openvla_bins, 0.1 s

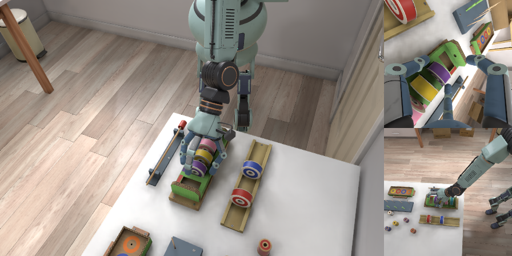R 9 103 812, -25 96 14, -96 -22 -19, 81, tips 0 -49 147, 42 24 147, -43 25 147. Camera 757, -6 -65 -76

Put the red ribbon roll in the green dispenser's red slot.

130 121 117 125 126 128 146 128 128 128 128 128 128 128 128 128
